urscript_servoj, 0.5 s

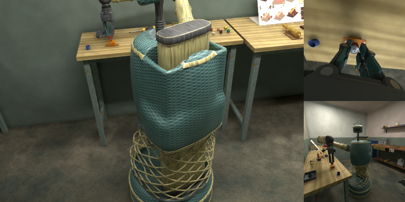R joints 116 32 83 105 113 91 -70, 671 -23 945, 0 0 -100, -62 -79 0, 24. Torso joints 408. Base. Camera -1001 741 1631, 69 -44 -57, -57 -82 -6
servoj([2.0189, 0.5613, 1.4500, 1.8283, 1.9657, 1.5895, -1.2293])
rq_move(201)
set_torso([0.408])
set_base([0.000, 0.000, 0.0000])

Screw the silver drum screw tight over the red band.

servoj([2.1255, 0.5437, 1.3152, 1.8289, 2.0336, 1.5001, -0.2082])
rq_move(221)
set_torso([0.407])
set_base([0.000, 0.000, 0.0002])
